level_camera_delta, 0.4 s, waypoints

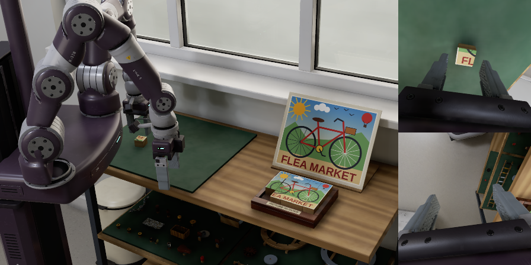R -127 834 1314, 0 100 0, 21 0 98, 94. L -278 1012 1912, 0 100 -1, -92 0 38, 56. Base. Camera 1085, -3 48 88, 100 6 0

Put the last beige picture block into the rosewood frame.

R500500500 L498530501500500500500 B500500500
